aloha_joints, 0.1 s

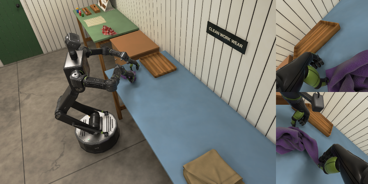R joints 88 27 -99 108 49 -67 73, 492 -12 76, 1 0 -100, 95 33 1, 0, tips 14 40 124, 22 50 126, 3 49 125, -13 47 122, -28 49 110. L joints 56 42 -61 100 36 -81 60, 553 212 36, -4 1 -100, -98 -18 3, 43, tips 15 -18 124, 21 -76 125, 4 -76 125, -13 -77 122, -28 -79 109. Torso joints 372. Base. Camera 504 -1697 1419, 2 74 -67, 99 -11 -9
[0.980, 0.729, -1.064, 1.747, 0.622, -1.422, 1.052, 0.45, 0.015, -0.018, 0.124, 0.021, -0.076, 0.125, 0.004, -0.076, 0.125, -0.013, -0.077, 0.122, -0.028, -0.079, 0.109, 1.537, 0.469, -1.725, 1.884, 0.857, -1.162, 1.272, 0.00, 0.014, 0.040, 0.124, 0.022, 0.050, 0.126, 0.003, 0.049, 0.125, -0.013, 0.047, 0.122, -0.028, 0.049, 0.110, 0.372, 0.000, 0.000, 0.000]

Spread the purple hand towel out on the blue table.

[0.964, 0.725, -1.068, 1.741, 0.605, -1.412, 1.065, 0.45, 0.015, -0.018, 0.125, 0.021, -0.076, 0.125, 0.004, -0.076, 0.125, -0.013, -0.077, 0.122, -0.028, -0.078, 0.109, 1.537, 0.469, -1.725, 1.885, 0.858, -1.162, 1.272, 0.00, 0.019, 0.071, 0.108, 0.019, 0.031, 0.116, 0.005, 0.040, 0.120, -0.013, 0.047, 0.122, -0.028, 0.049, 0.110, 0.372, 0.000, 0.000, 0.000]
